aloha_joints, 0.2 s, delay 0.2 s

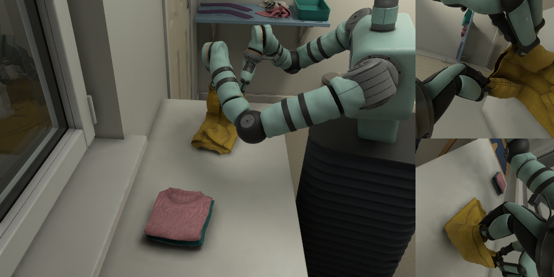R joints 53 23 -32 116 90 -114 11, 442 -4 946, 31 -9 -95, 1 100 -10, 0, tips 12 37 102, 17 47 105, 3 45 104. L joints 63 26 -35 89 92 -89 -15, 546 -7 947, 30 -3 -95, 2 100 -3, 0, tips 15 -38 102, 19 -49 105, 4 -45 103. Torso joints 231. Base. Camera 200 1105 1542, 25 -78 -58, -95 -32 1
[1.097, 0.450, -0.606, 1.562, 1.614, -1.548, -0.264, 0.00, 0.015, -0.038, 0.102, 0.019, -0.049, 0.105, 0.004, -0.045, 0.103, 0.916, 0.393, -0.562, 2.019, 1.567, -1.984, 0.192, 0.00, 0.012, 0.037, 0.102, 0.017, 0.047, 0.105, 0.003, 0.045, 0.104, 0.231, 0.000, 0.000, 0.000]

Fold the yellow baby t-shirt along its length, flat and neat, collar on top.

[1.090, 0.457, -0.600, 1.564, 1.623, -1.545, -0.273, 0.00, 0.015, -0.048, 0.098, 0.017, -0.037, 0.100, 0.003, -0.043, 0.102, 0.930, 0.386, -0.571, 2.007, 1.568, -1.987, 0.195, 0.00, 0.015, 0.049, 0.097, 0.016, 0.035, 0.100, 0.003, 0.041, 0.102, 0.231, 0.000, 0.000, 0.000]
